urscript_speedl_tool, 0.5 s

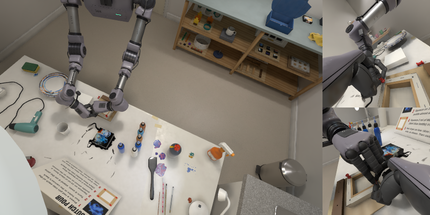R -288 1126 526, 60 69 41, 43 15 -89, 1, tips 16 34 109, 22 55 110, 5 45 64, -12 42 57, -28 40 52. L -287 1097 525, -42 91 1, 91 42 -3, 0, tips 21 -44 80, 20 -48 125, 5 -44 74, -11 -40 66, -27 -38 60. Base. Camera 1914, 13 88 46, 99 -14 0

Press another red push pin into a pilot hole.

speedl(in_tool([-0.002, 0.001, 0.002, 0.00, 0.00, 0.00]), a=5) # right
rq_move(255) # right
set_thumb([0.000, 0.000, 0.000]) # right
set_index([0.000, 0.000, 0.000]) # right
set_middle([0.000, 0.000, 0.000]) # right
set_ring([0.000, 0.000, 0.000]) # right
set_little([0.000, 0.000, 0.000]) # right
speedl(in_tool([0.002, 0.004, 0.007, 0.00, 0.00, 0.00]), a=5) # left
rq_move(255) # left
set_thumb([0.000, 0.000, 0.000]) # left
set_index([0.000, 0.000, 0.000]) # left
set_middle([0.000, 0.000, 0.000]) # left
set_ring([0.000, 0.000, 0.000]) # left
set_little([0.000, 0.000, 0.000]) # left
set_base([0.000, 0.000, 0.000])
